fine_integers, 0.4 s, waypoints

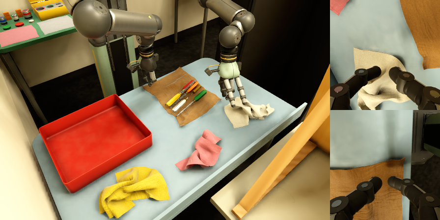R 229 3 50, -3 0 -100, -100 -1 3, 7, tips 0 -13 145, 23 102 129, 0 11 147, -23 100 131. L 551 175 96, 23 -10 -97, -90 37 -25, 10, tips 0 15 145, 23 -102 129, 0 -13 146, -23 -102 129. Base. Camera 974 -440 714, -58 41 -70, 60 80 -2
22939,255,4955,22154,-21975,-383,691,0,-1321,14510,2303,10239,12935,0,1139,14659,-2303,10033,13124,55136,17545,9611,-16620,24787,-3221,999,0,1468,14495,2303,-10216,12913,0,-1301,14647,-2303,-10246,12899,0,0,0

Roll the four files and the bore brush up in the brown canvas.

22930,276,4951,22155,-21977,-385,727,0,-1310,14516,2303,10231,12943,0,1143,14643,-2303,10260,12906,48676,19994,5156,-21675,22312,-1981,1016,0,1508,14526,2303,-10263,12883,0,-1233,14648,-2303,-10238,12936,-1,9,4
